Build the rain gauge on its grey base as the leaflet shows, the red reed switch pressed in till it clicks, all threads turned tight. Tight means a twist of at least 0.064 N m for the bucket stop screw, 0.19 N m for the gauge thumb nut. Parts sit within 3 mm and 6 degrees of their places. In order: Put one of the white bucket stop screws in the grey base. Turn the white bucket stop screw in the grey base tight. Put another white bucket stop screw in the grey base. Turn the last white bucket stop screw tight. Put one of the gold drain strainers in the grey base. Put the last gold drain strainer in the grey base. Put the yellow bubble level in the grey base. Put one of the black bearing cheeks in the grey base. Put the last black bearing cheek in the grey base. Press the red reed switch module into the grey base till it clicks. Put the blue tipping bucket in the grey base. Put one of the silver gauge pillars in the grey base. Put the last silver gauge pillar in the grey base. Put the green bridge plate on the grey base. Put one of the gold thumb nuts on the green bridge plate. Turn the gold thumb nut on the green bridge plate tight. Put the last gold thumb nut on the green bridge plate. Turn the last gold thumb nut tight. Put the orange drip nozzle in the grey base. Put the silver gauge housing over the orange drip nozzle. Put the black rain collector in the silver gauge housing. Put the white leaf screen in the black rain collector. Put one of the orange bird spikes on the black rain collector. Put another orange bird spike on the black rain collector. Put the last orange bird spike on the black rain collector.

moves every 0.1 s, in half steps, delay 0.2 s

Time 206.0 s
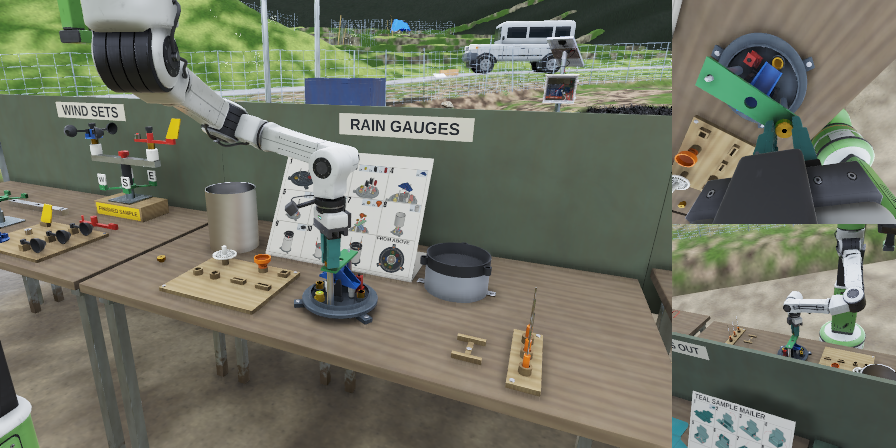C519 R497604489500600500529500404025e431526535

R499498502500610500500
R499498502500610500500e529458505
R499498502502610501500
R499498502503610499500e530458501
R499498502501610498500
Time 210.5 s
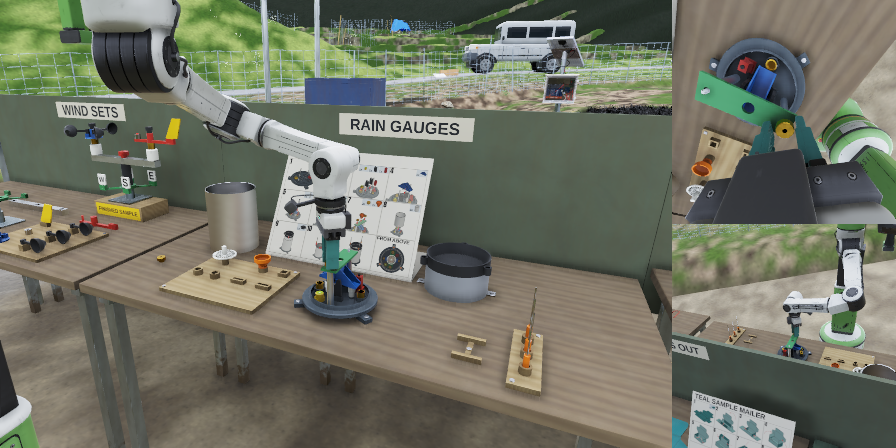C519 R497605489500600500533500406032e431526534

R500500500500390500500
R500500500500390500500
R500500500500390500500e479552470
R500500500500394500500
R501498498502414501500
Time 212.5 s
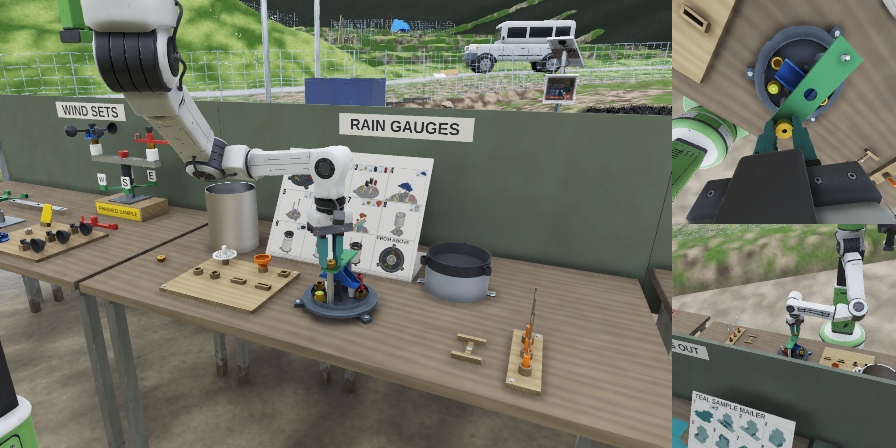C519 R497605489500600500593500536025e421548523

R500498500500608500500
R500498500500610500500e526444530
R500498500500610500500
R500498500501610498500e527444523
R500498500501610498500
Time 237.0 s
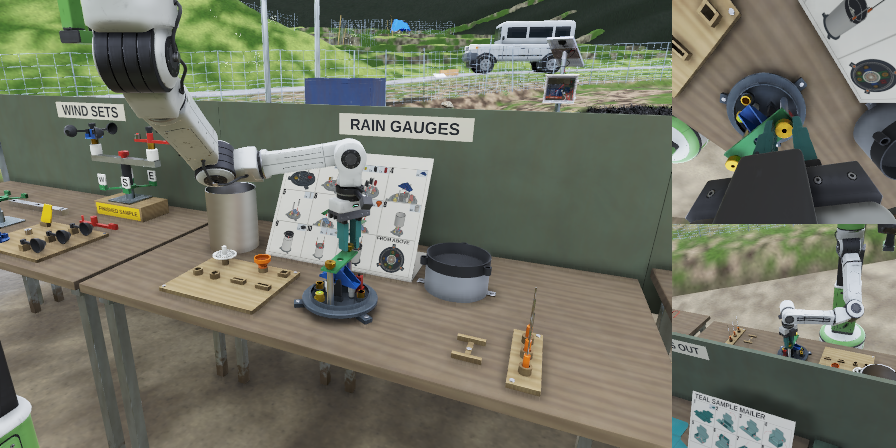C519 R508604514500600500582500557025e426551520

R500500500500594500500e501464527
R500500500500604500500
R500500500500606500500e503460526
R500500500500606500500
R500500500500606500500e505462522
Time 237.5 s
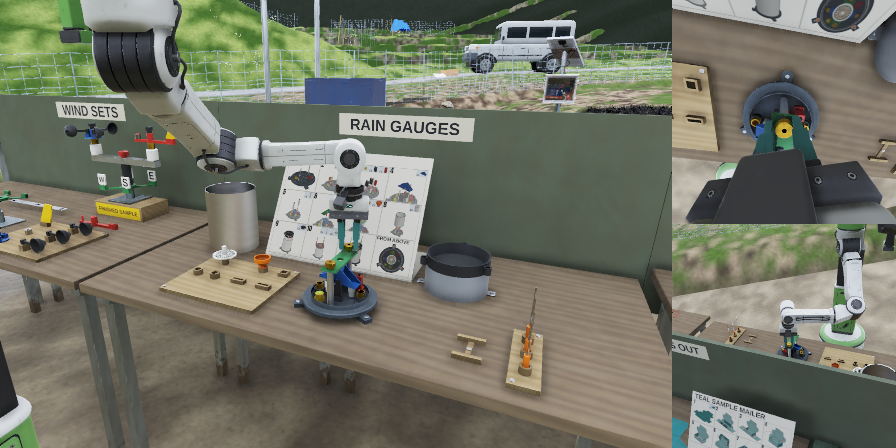C519 R508604514500600500598500481025e426544525

R500500500500606500500
R499500502500606500500e506462520
R499500502500606500500
R499500502500606500500
R499500502500606500500e509468513
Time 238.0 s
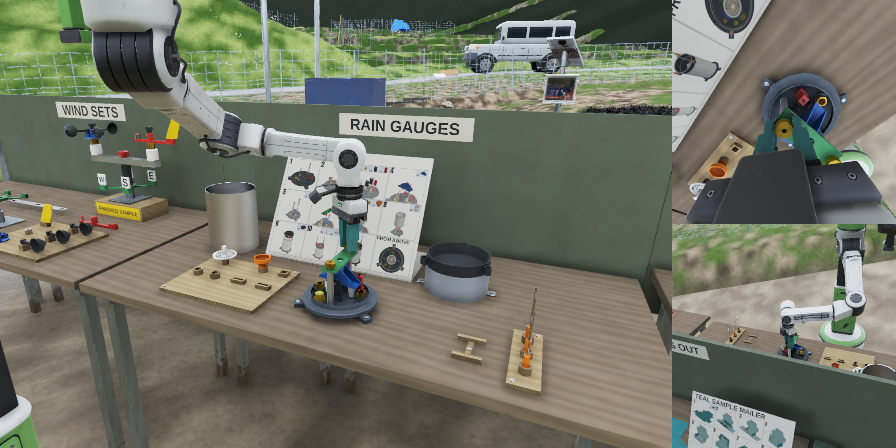C519 R508604514500600500538500408025e428534531

R499500502500606500500
R499500502500606500500
R499498502500606500500e508470511
R499498502500606500500
R499500502500604500500
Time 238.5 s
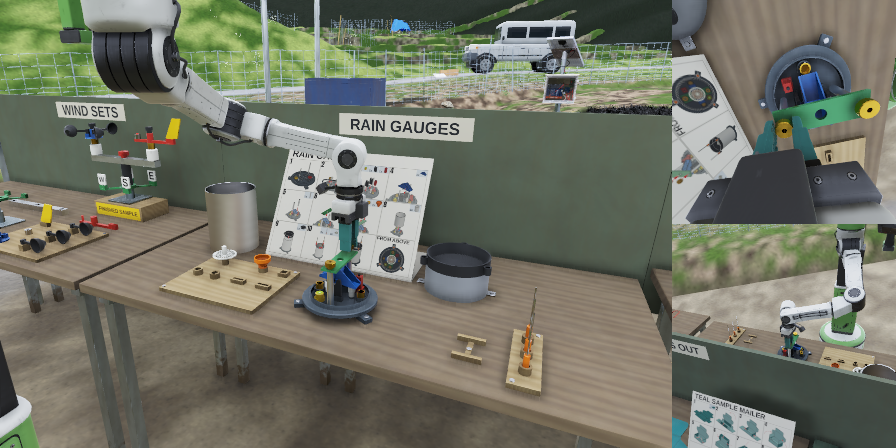C519 R508604514500600500444500417025e430526534

R499498502500604500500e512472508
R499498502500606500500
R499498502500606500500
R499498502502606501500e514476504
R500498500502606501500
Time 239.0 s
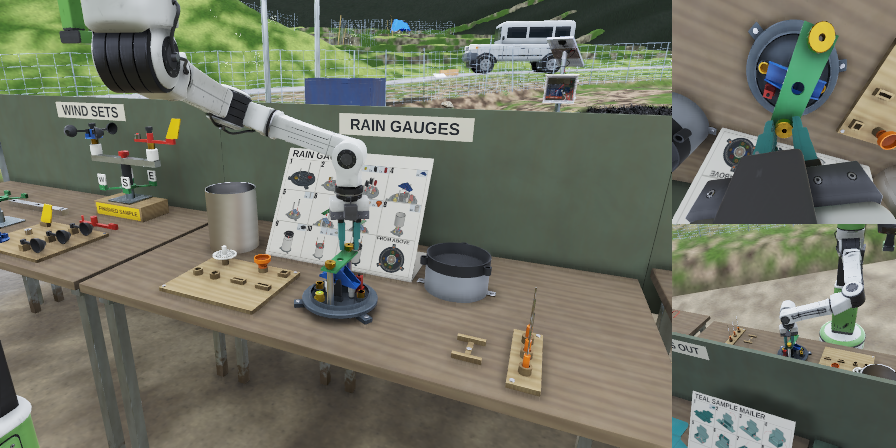C519 R508604514500600500400500501025e433519537

R500498500500606500500
R500498500500606500500e512478503
R500498500500604500500
R500498500500586500500
R500498500500562500500
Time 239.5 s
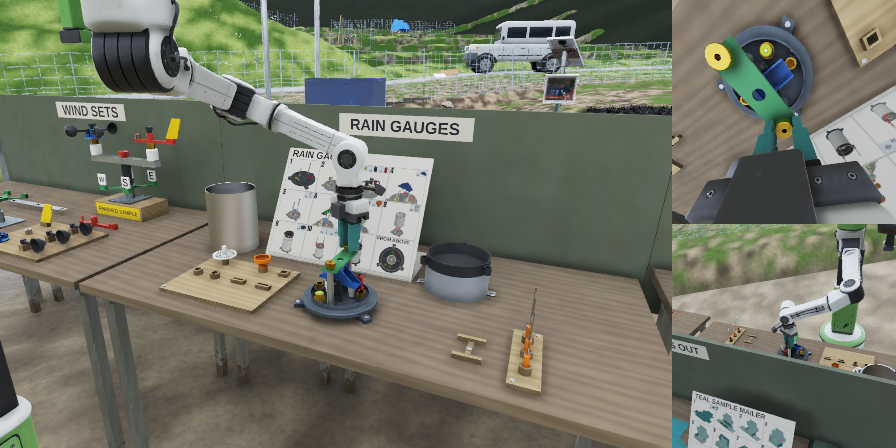C519 R508604514500600500445500584025e436513538

R500498500500532500500
R500498500500510500500
hold
hold
R500500500500500500510
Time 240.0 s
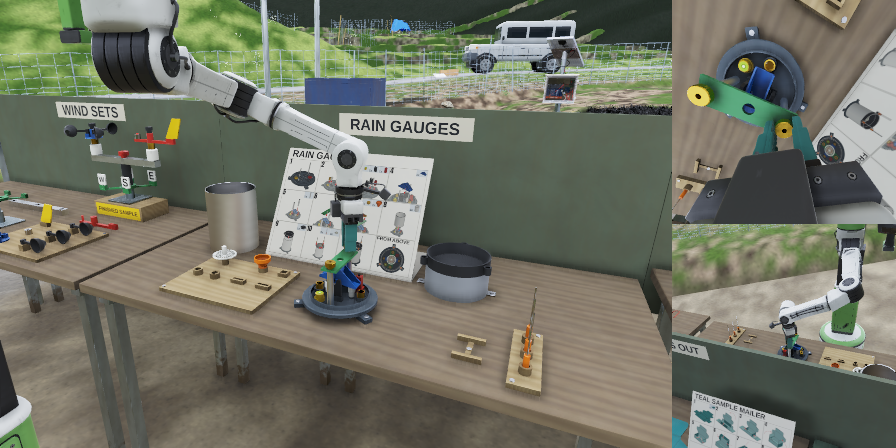C519 R508604514500600500481500598025e437512538

R500500500500500500507
hold
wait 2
R500498500
R500498500500488500500e502494501
R500498500500468500500
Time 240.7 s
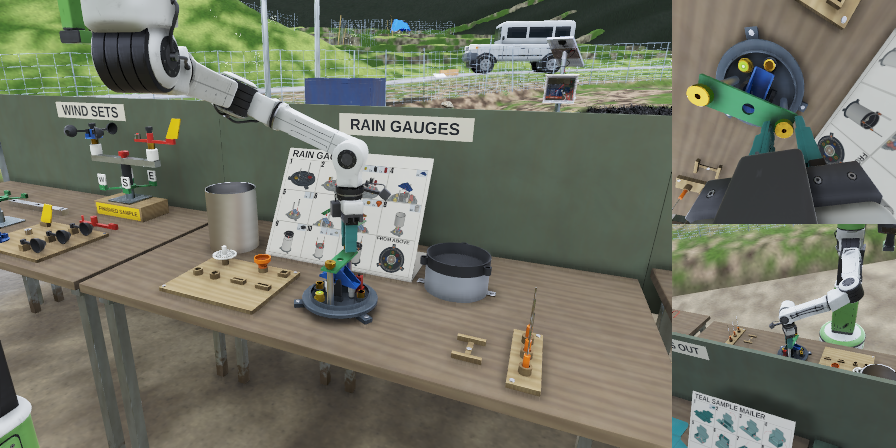C519 R508604514500600500481500598032e437512538

R500500500500440500500
R500500500500412500500
R498500499500396500500e492514498
R498500499500390500500
R500500500502390501500
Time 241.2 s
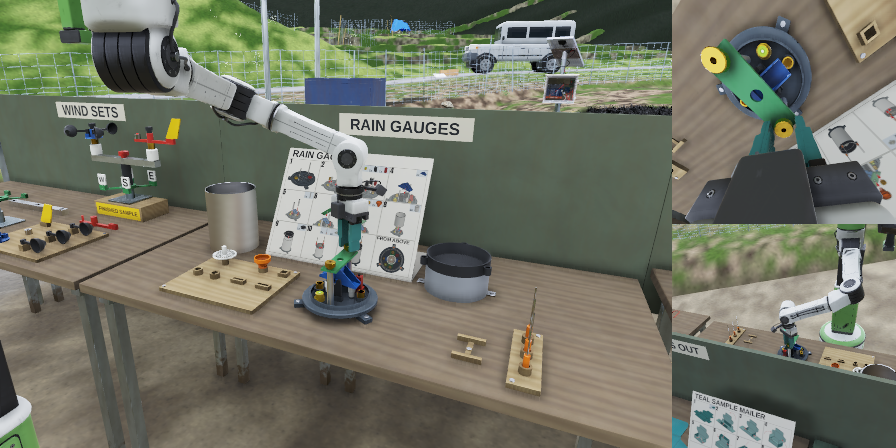C519 R508604514500600500434500575032e436513538

R501498498502390501500e494522495
R500498500500390500500
R500500500500390500500e488518497
R500502500500390500500
R501498498500390500500
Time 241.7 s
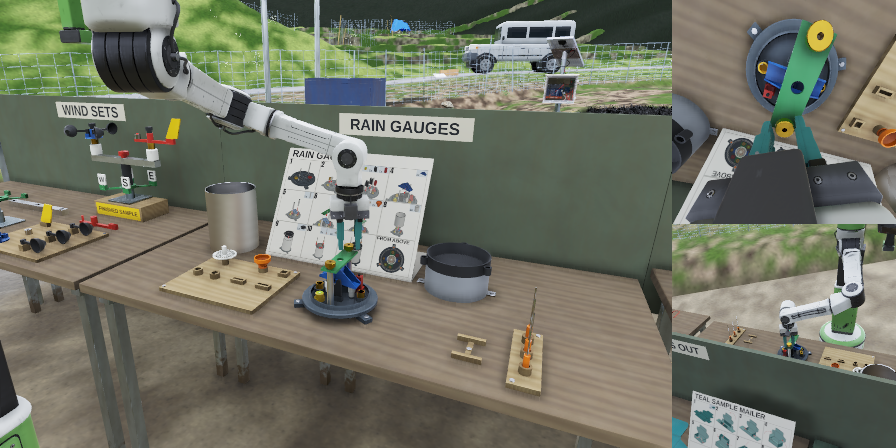C519 R508604514500600500402500482032e433519537

R498498499500390500500e490524493
R500500500500390500500
R500500500500390500500
R500500500500390500500e490530489
R500500500500390500500
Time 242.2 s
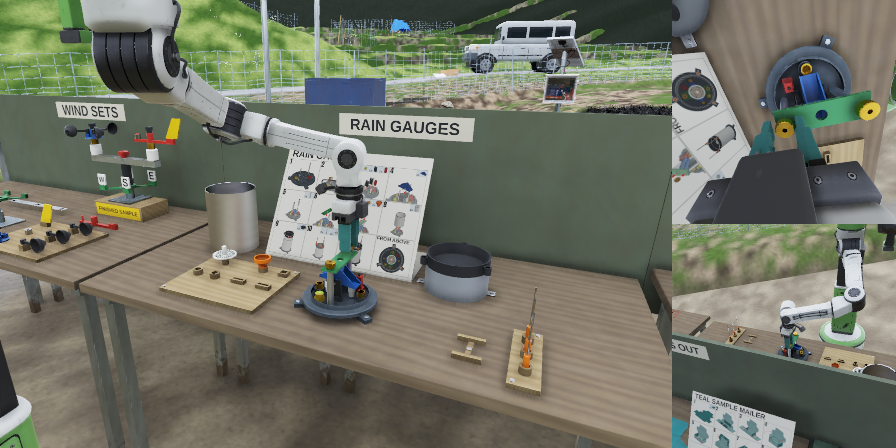C519 R508604514500600500464500407032e430525535

R500500500499390502500
R501498498499390502500e493532486
R500500500502390501500
R500500500502390501500e492532483
R498500499500390500500
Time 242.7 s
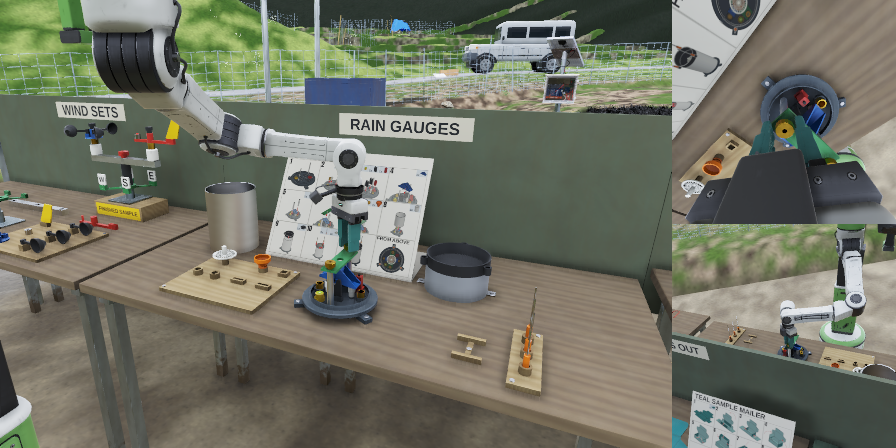C519 R508604514500600500561500421032e428534531

R500498500500390500500
R500500500500390500500e493536477
R501500498500390500500
R501500498500392500500
R501500498500404500500e498534475
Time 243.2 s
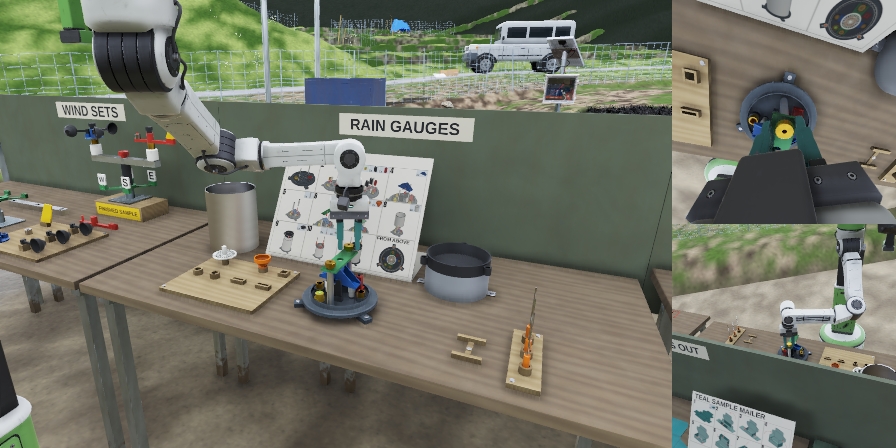C519 R508604514500600500599500511032e426544525

R498498499502424501500
R500498500502452501500
R500500500500480500500
hold
hold
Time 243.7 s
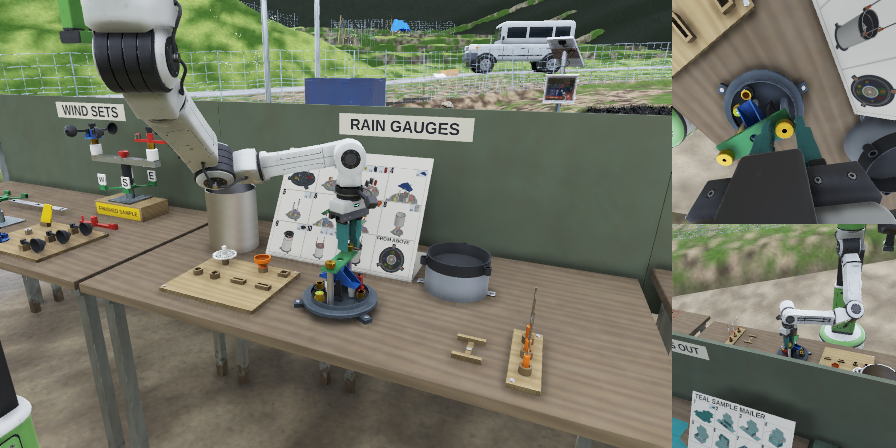C519 R508604514500600500570500572032e426552519

R500500500500500500468
hold
hold
hold
hold
hold
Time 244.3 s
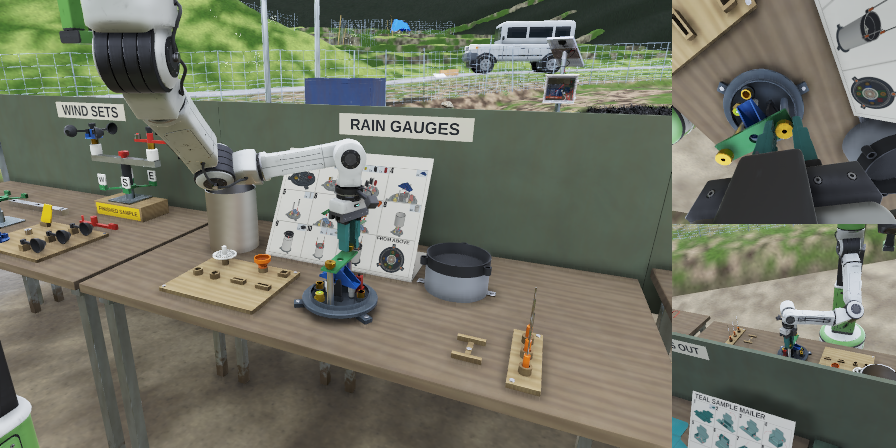C519 R508604514500600500569500572025e425553519

R500498500500512500500
R500498500500534500500
R500498500500562500500e501474521
R500498500500588500500
R500498500500604500500e502460529
R500498500501610498500
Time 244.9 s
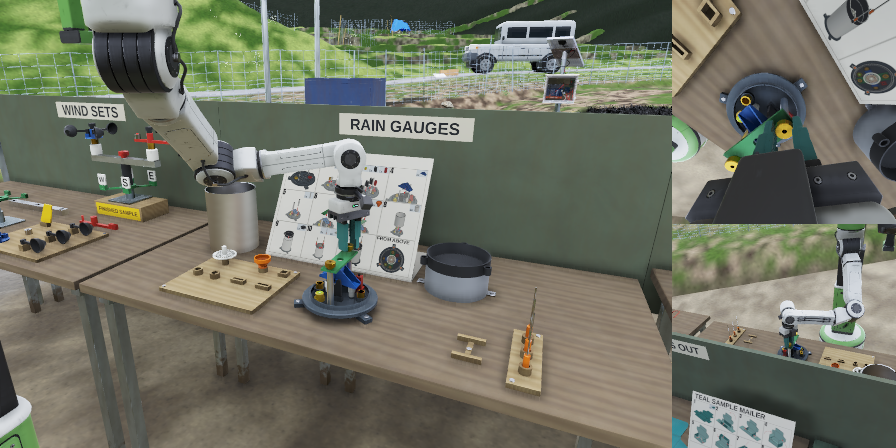C519 R508604514500600500585500553025e425550521

R500498500501610498500e504458529
R500498500500610500500
R498498499500610500500
R498498499500610500500e508460521
R498498499500610500500
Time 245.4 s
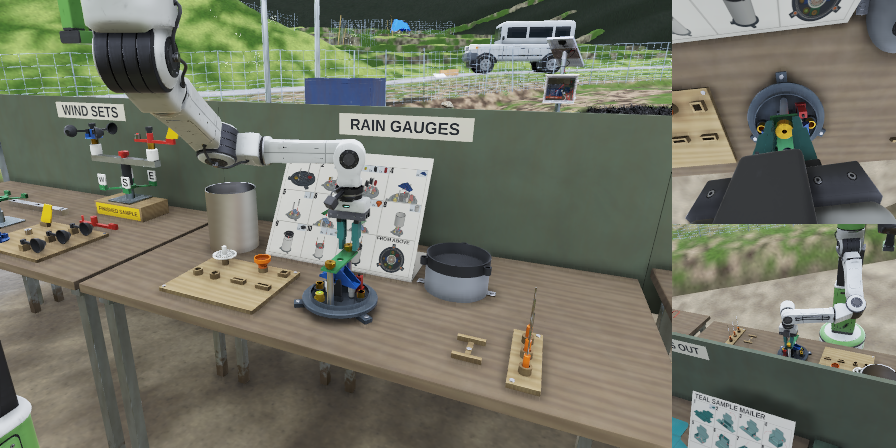C519 R508604514500600500590500457025e427540528

R498498499500610500500
R498498499500610500500e510464516
R498498499500610500500
R497498501500610500500
R497498501500610500500e510468511
